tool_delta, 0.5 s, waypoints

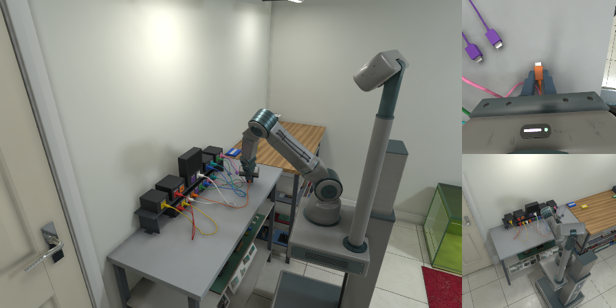R 109 832 1436, 10 87 49, 98 0 -20, 16. Base. Camera 848, 0 42 91, 100 0 0

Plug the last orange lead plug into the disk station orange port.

R500484454500500500484 B500500500
